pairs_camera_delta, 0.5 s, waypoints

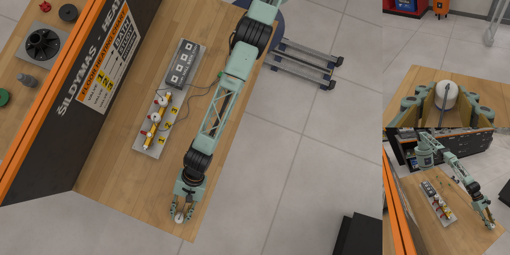R -51 395 1027, -23 82 52, -95 -29 4, 40. Camera 1119, 0 -15 -99

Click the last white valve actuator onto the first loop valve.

position x=-10 y=-37 z=-55 rotation rx=+0.8 ry=+2.0 rz=-3.1 grip=-10
